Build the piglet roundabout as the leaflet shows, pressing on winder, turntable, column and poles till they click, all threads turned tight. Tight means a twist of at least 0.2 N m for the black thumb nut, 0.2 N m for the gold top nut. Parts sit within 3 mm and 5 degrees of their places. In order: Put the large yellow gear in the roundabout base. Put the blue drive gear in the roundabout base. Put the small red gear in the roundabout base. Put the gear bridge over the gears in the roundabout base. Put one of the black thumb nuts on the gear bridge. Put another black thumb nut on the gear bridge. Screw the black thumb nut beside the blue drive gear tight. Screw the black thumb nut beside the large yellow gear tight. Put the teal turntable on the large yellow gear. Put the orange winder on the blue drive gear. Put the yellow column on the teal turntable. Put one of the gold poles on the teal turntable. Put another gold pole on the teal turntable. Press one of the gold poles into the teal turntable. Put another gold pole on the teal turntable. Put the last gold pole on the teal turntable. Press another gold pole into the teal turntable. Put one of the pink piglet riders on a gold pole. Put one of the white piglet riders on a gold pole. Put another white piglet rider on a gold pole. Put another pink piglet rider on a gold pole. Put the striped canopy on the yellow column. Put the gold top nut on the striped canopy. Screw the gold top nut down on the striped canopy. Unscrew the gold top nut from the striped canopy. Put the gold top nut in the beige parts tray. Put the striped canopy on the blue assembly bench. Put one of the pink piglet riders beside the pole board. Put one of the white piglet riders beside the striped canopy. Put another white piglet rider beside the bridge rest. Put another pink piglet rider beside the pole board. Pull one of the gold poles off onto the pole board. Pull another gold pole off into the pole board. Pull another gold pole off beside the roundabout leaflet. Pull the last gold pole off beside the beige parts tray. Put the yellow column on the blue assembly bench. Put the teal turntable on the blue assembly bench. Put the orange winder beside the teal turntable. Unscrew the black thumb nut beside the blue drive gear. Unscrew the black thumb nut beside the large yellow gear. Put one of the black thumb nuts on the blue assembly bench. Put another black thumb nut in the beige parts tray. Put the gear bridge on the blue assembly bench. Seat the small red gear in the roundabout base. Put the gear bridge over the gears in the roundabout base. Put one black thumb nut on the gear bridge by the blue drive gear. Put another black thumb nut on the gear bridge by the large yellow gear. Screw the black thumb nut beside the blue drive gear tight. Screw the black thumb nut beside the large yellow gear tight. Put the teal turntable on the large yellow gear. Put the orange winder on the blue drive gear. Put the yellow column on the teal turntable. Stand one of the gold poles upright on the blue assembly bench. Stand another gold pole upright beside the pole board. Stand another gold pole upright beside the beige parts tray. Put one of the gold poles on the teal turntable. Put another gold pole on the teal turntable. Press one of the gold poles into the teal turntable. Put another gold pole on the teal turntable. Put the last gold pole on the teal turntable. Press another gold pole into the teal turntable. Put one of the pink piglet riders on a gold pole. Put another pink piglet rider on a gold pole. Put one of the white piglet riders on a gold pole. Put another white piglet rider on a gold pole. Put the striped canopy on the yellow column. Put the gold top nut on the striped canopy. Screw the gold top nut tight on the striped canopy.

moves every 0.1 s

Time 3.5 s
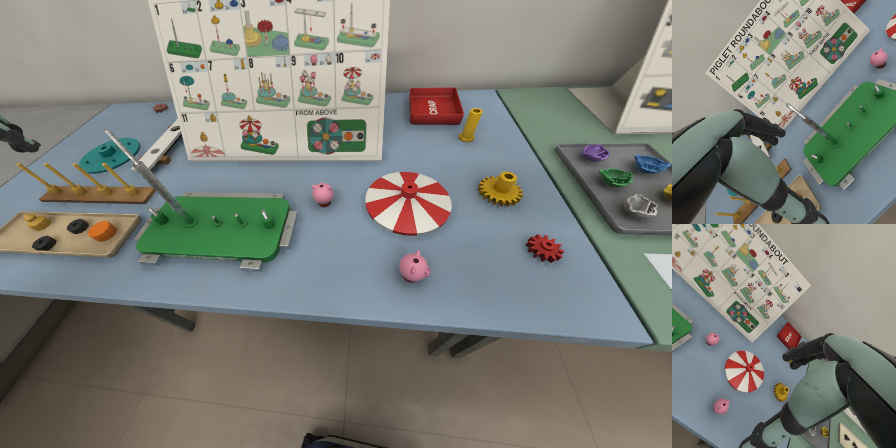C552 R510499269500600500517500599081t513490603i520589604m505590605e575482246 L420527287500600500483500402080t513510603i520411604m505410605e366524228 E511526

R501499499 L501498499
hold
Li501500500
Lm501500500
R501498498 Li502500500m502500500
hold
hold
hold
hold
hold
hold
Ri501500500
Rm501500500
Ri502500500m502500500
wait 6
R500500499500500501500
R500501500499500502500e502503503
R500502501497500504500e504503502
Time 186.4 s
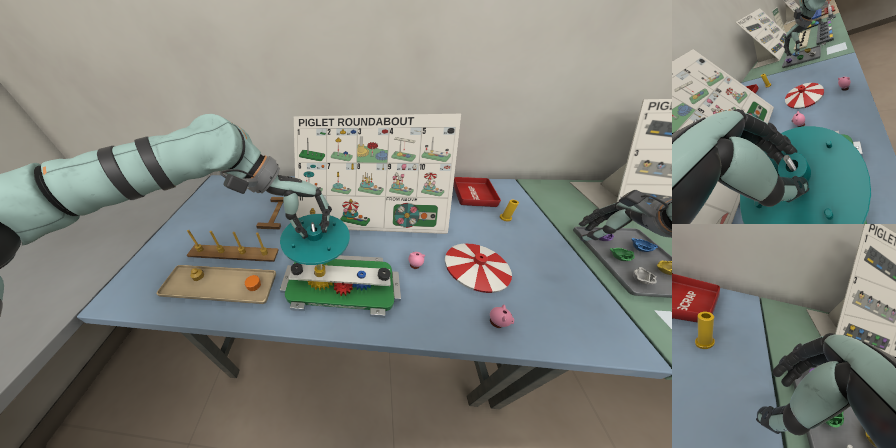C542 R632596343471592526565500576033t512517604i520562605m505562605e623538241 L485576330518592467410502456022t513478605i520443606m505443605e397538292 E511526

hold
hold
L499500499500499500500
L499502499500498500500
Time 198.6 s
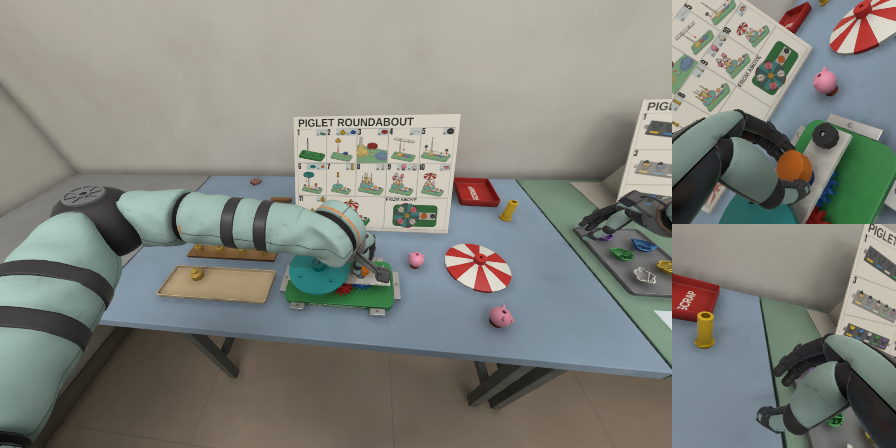C542 R631596343471592526565500576033t512517604i520562605m505562605e623538241 L509601327499600499457499410027t513480604i520441605m506441605e424546305 E511526

hold
L498500499501500499500
L497502498501500497500t500487497m499506498
L497504497501499497500
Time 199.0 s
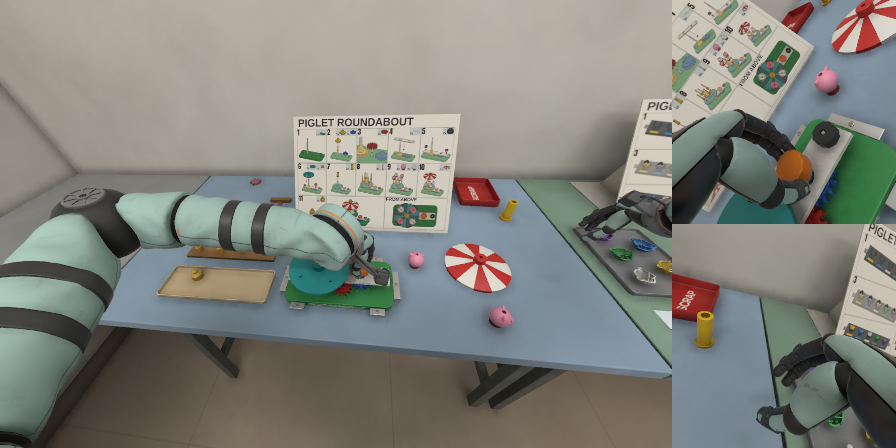C542 R631597343471592526565500576033t512517604i520562605m505562605e623538241 L508602327501600501457501410027t513480604i520441605m506441605e423547304 E511526

L498503498
L499502500
L499502500
L499502499
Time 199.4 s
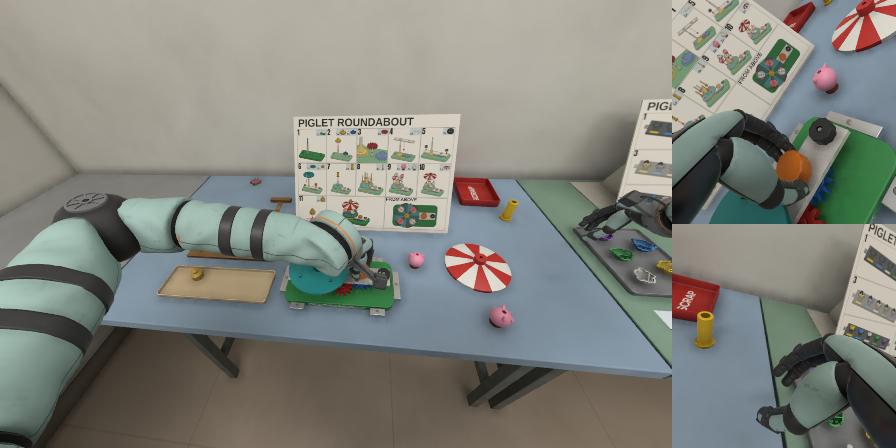C542 R631597343471592526565500576033t512517604i520562605m505562605e623538241 L508604327502600501458502409027t512480604i520441605m505441605e422548304 E511526

hold
hold
Lt501485496i500508498m500507498
L498501499t502478493i499511497m500511496
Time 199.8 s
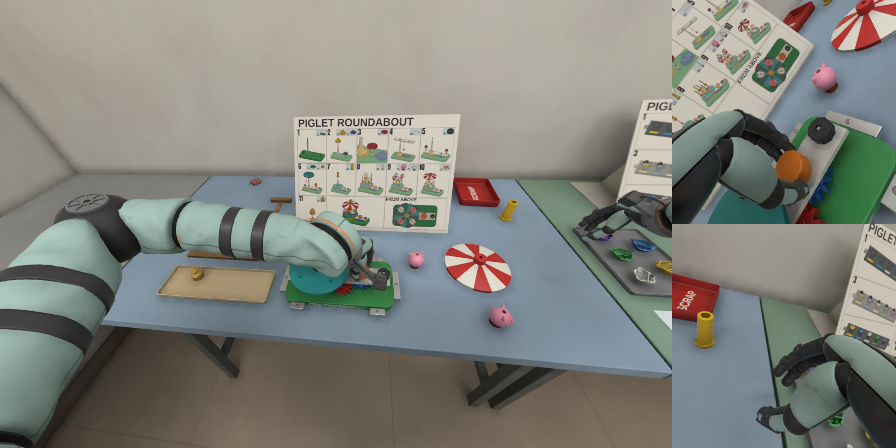C542 R631597343471592526565500576033t512517604i520562605m505562605e623538241 L508604327502600501458502409026t512480604i520441605m505441605e422548305 E511526

L498503499t502477493i499512497
L499504500m500512496
L499505500
L498507500
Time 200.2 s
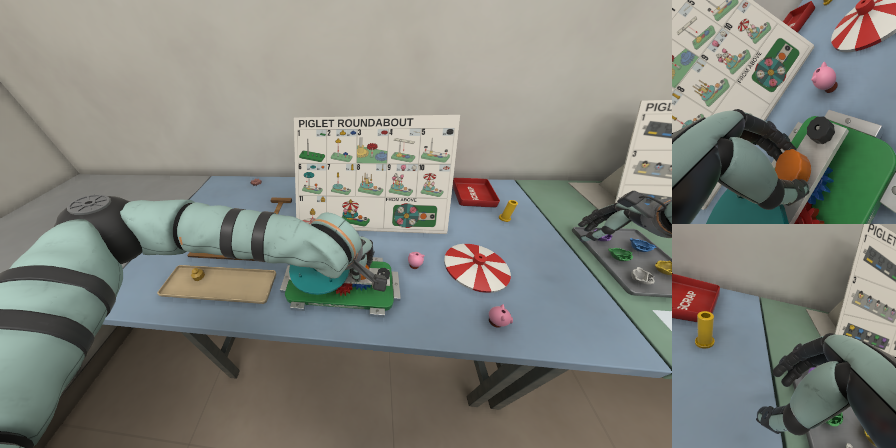C542 R632597343471592526565500576033t512517604i520562605m505562605e623538242 L508604328503600502458503409026t512480604i520442605m505442604e422549305 E511526

hold
L498507500
L498504500
L498501500t503476492
L499499500
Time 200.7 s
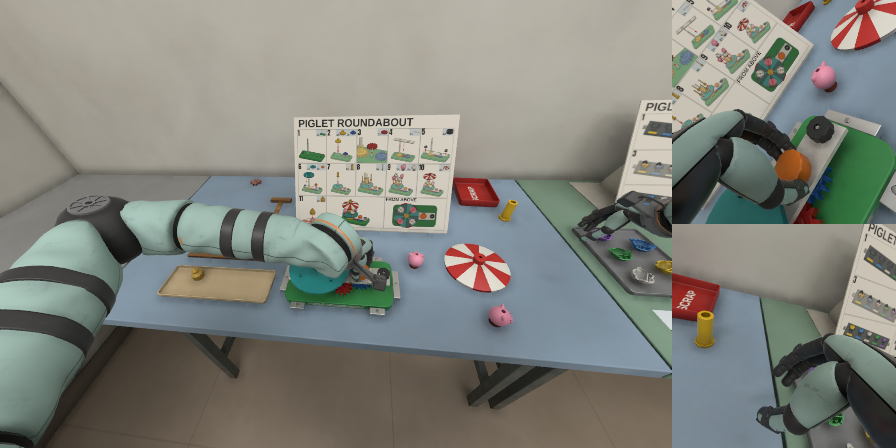C542 R631597343471592526565500576033t512517604i520562605m505562605e623538242 L508604328502600501458502409026t512480604i521442605m505442604e422549305 E511526

L499497499
L499496499
L499495499
hold
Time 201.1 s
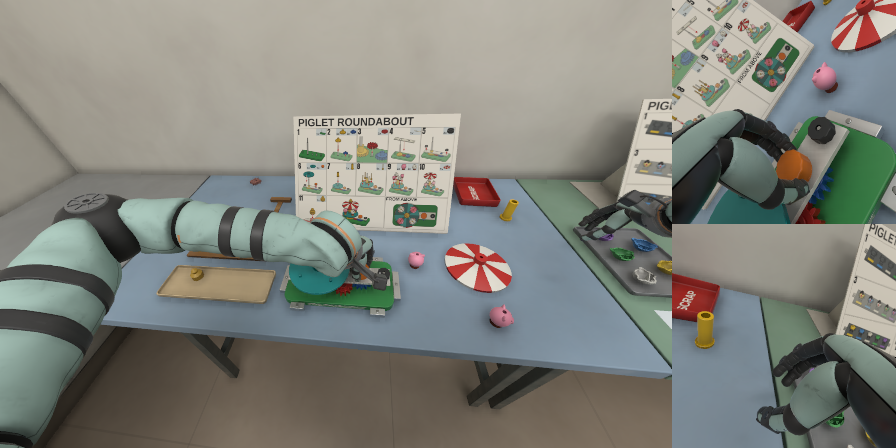C542 R631596343471592526565500576033t512517604i520562605m505562605e623538241 L508603327502600501458502409026t512480604i521442605m505442605e422548304 E511526

L499498499
L499500500
L499502500
hold
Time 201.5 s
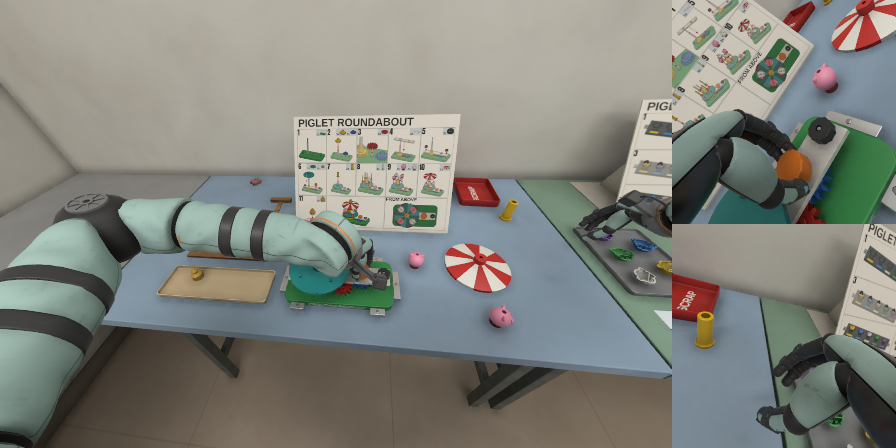C542 R631596343471592526565500576033t512517604i520562605m505562605e623538241 L508604327502600501458502409026t512480604i521442605m505442605e422549305 E511526

L499501499
hold
hold
Lt501482495i498509498m500509497
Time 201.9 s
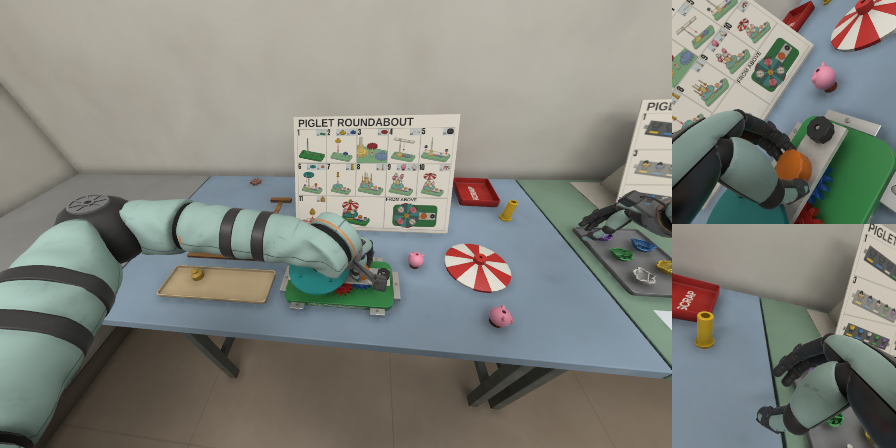C542 R631597343471592526565500576033t512517604i520562605m505562605e623538241 L508604327502600501458502409026t512480604i521441605m505441605e422549305 E511526

L498499500t500494499i499503499m500503499
L498498500t500501500i500499500m500499500
L499496499t500501500
L499485499t500501500i500498500m500498500
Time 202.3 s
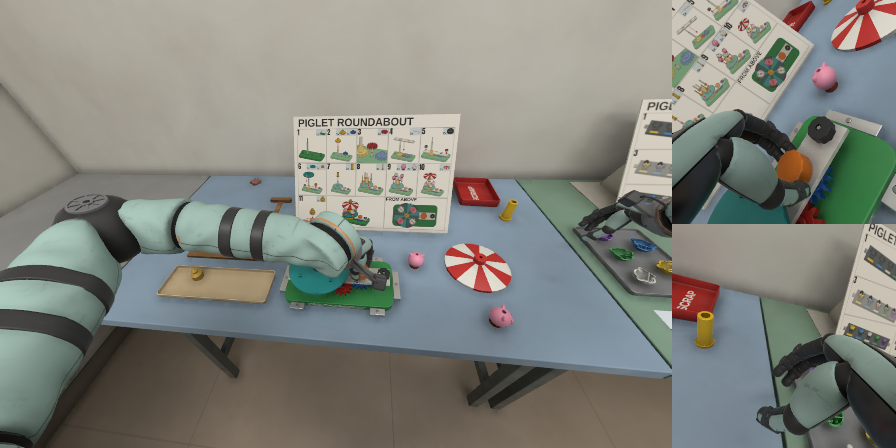C542 R631597343471592526565500576033t512517604i520562605m505562605e623538241 L508604327502600501458502409029t512482604i520440605m506440605e422548304 E511526

L498473500t500501500i500498500m500498500
L495464502500501500500t500506500i500494500m500494500
L490460507500502500500i500495500m500495500
L481465518500503500500t500504500
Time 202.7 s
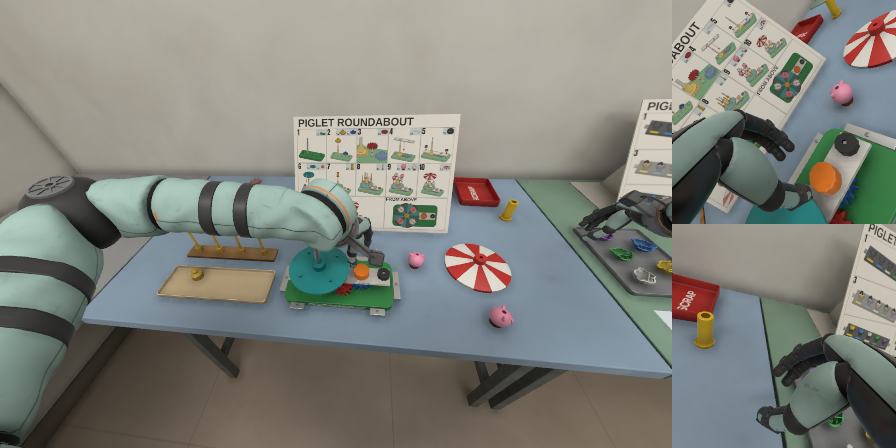C542 R631596343471592526565500576033t512517604i520562605m505562605e623538241 L506590329502600502457502410038t512486604i520435605m506435605e419540303 E511526

L474472528500504500500
L468477531499504500500
L464480529499505500500
L458486522500506501500
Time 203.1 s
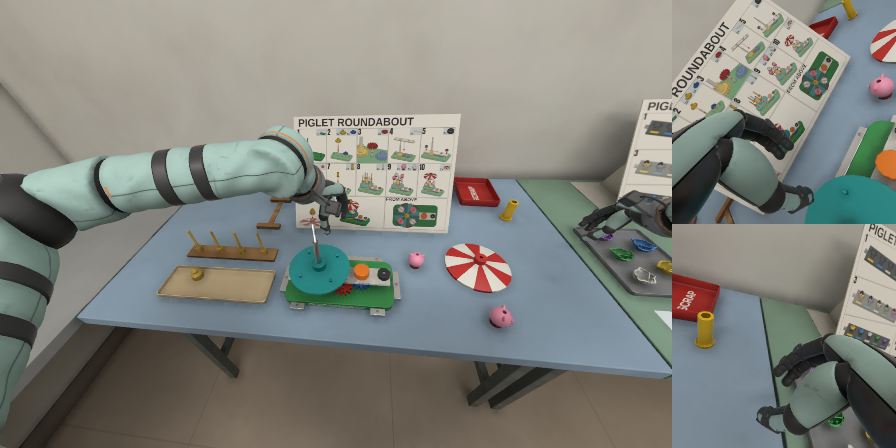C542 R632597343471592526565500576033t512517604i520562605m505562605e623538241 L493579342502600500451501413041t512487604i520434605m506434605e408537298 E511526

L453494514500505501500
L451502506500505500500
L451508499500505500500
L451511495500505501500
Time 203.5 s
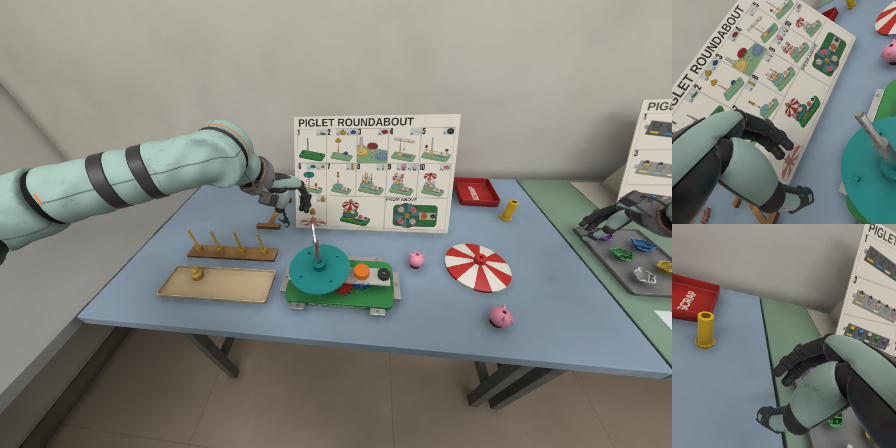C542 R632596343471592526565500576033t512517604i520562605m505562605e623538241 L472580346502600500444501417041t512487604i520434605m506434605e393538289 E511526

L452512493500505501500
L457510494499504500500e477496475
L465508495499503500500e485495481
L480504497e493500491
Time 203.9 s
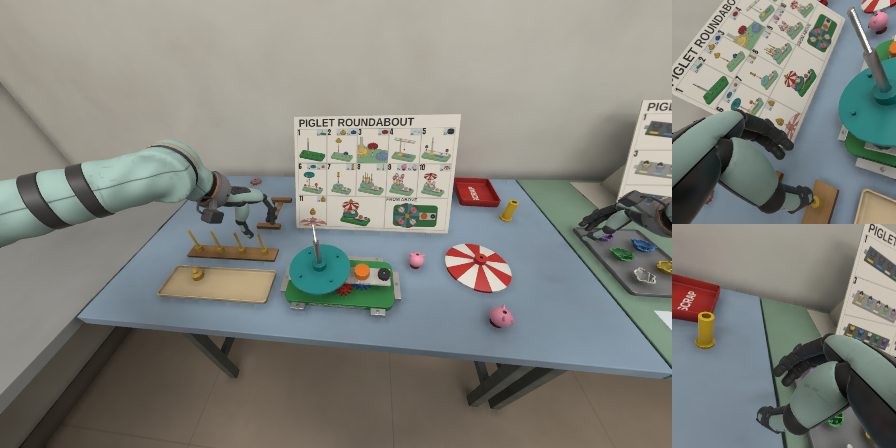C542 R632596343471592526565500576033t512517604i520562605m505562605e623538241 L454585344502600500439501421041t512487604i520434605m506434605e382537277 E511526

hold
L500499499500500501500
hold
L500498499 B501500500
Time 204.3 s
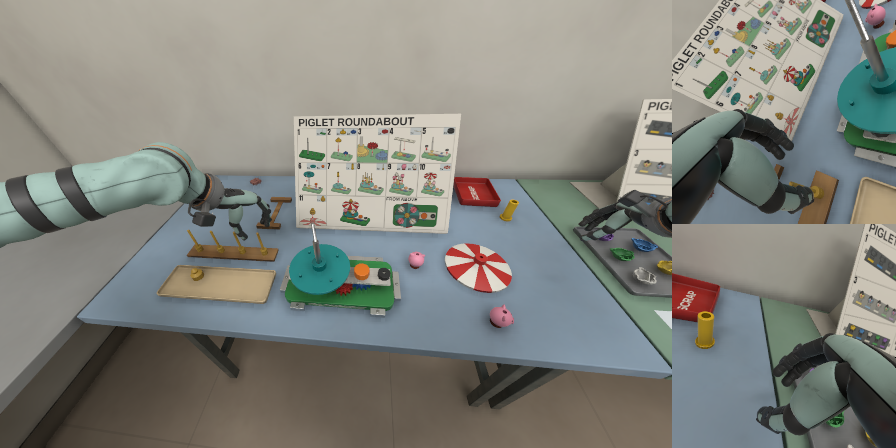C542 R632596343471592525565500576033t512517604i520562605m505562605e623538241 L452585343501600500438500421041t512487604i520434605m506434605e381537276 E511526

B508504500
B520512500
R498501503499500500500 B532519499
R496501505 B541524499
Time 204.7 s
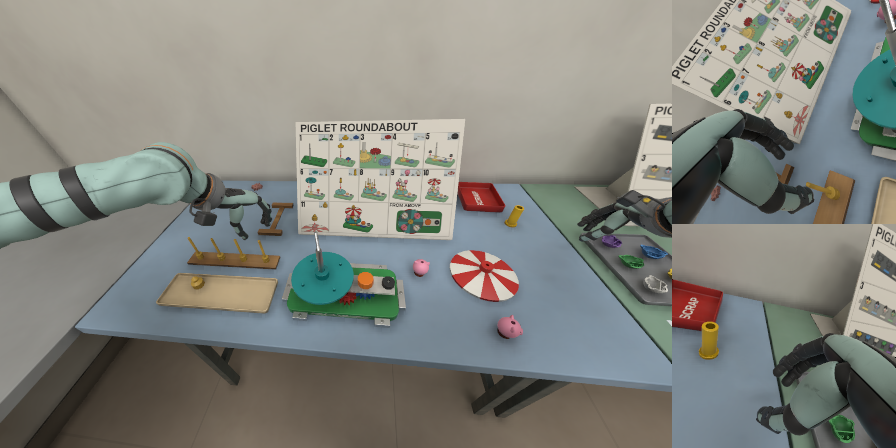C541 R631597344470592526565500576033t512517604i520562605m505562605e622539245 L452585345500600500438501421041t512487604i520434605m506434605e381538279 E511526

B544526500
B543526500
B536521500
B525515500
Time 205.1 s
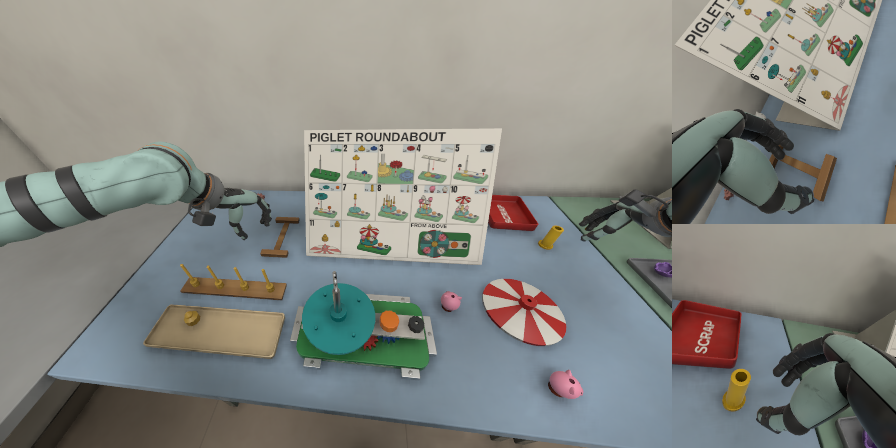C542 R632596342471592525565500576033t512517604i520562605m505562605e624537239 L452586343501600499438500421041t512487604i520434605m506434605e382537274 E511526

B511507500
hold
hold
hold
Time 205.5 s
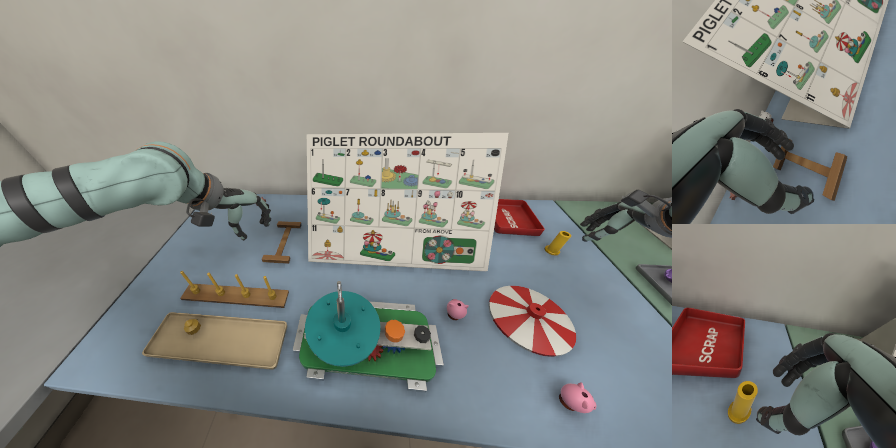C542 R632596342470592526565500576033t512517604i520562605m505562605e623538241 L452585343501600500438501421041t512487604i520434605m506434605e381537276 E511526

hold
hold
hold
hold
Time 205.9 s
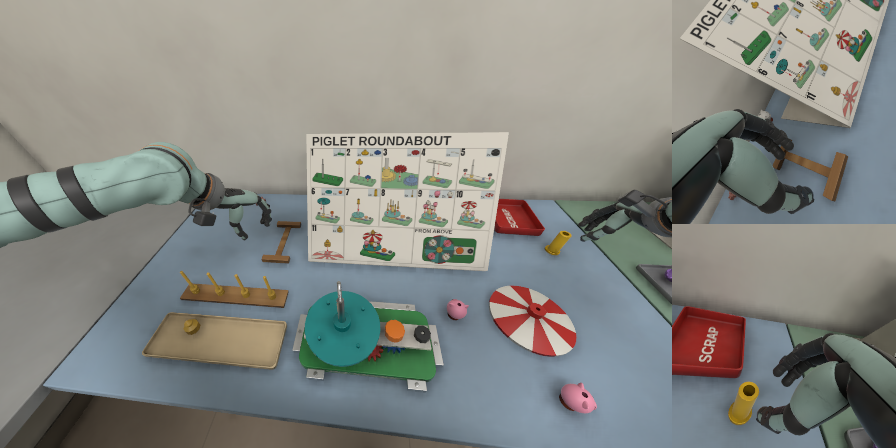C542 R632596343470592525565500576033t512517604i520562605m505562605e623538241 L452585343501600500438500421041t512487604i520434605m506434605e382537276 E511526

hold
hold
R495506503t500499500m500501500
R491514507500499500500
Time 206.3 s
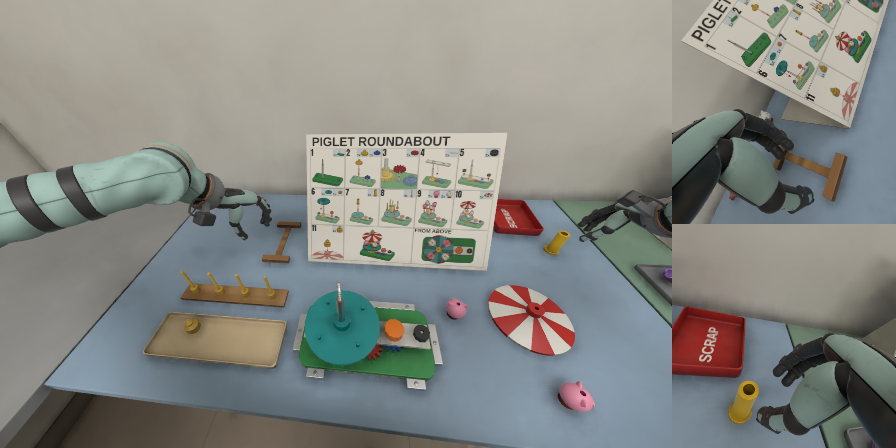C542 R631598343470592525565500576033t512516604i520562605m505562605e623538242 L452585344501600500438500421041t512487604i520434605m506434605e381537277 E511526

R491519508
R492520506501500500500
R493517503
R495511502
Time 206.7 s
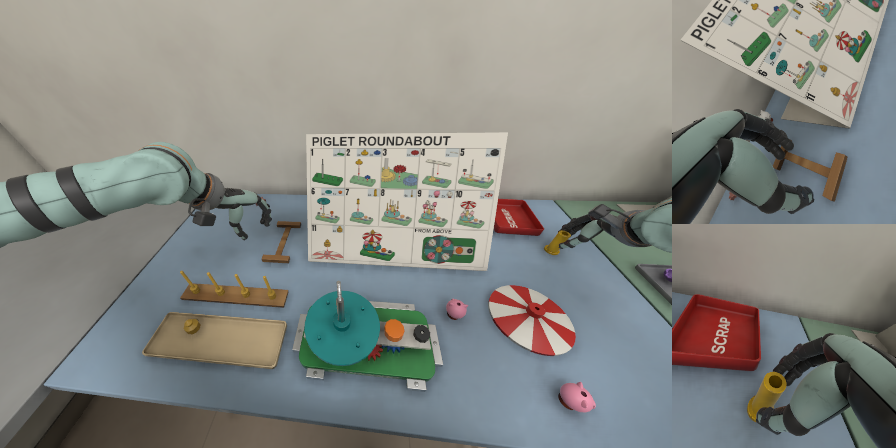C542 R627606346470592525564500577034t512516604i520562605m506562605e621543246 L452585344501600500438500421041t512487604i520434605m506434605e381537276 E511526

R497505500
hold
R499498499
hold
Rt501503500i500497500m500498500
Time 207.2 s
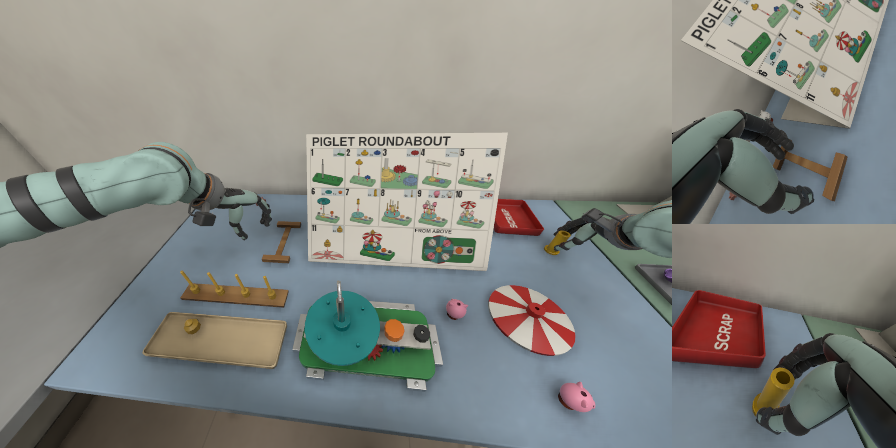C542 R627608347470592525565500576034t512516604i520562605m506562605e621543247 L452585344501600500438500421041t512487604i520434605m506434605e381537276 E511526

Rt501505500i500495500m500495500
hold
Rt500504500i500495500m500495500
Rt500504500i500495500m500495500
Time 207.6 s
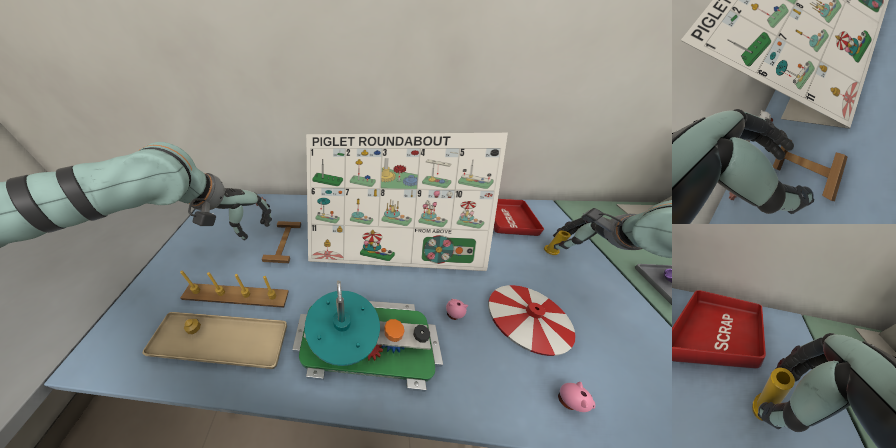C542 R627608347470592525565500576023t513521604i521556605m505557605e621543247 L452585344501600500438500421041t512487604i520434605m506434605e381537276 E511526

Ri500495500m500495500
Rt500504500i499495500m500495500
Rt500504500i499495500m500495500
Rt500499500i500499500m500499500
Rt500505499i500498499m500499499
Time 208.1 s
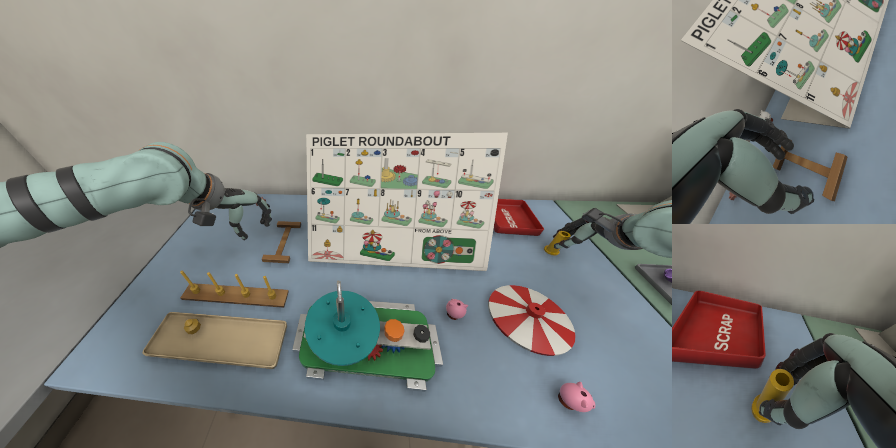C542 R627608347470592525565500576017t513522605i520552606m506552606e621543247 L452585344501600500438500421041t512487604i520434605m506434605e381537276 E511526

Rt501511497i499496498m500497498
Rt501515496i499494498m499495498
R499497499t501513496
R499488499t501513496i499493498m500494498
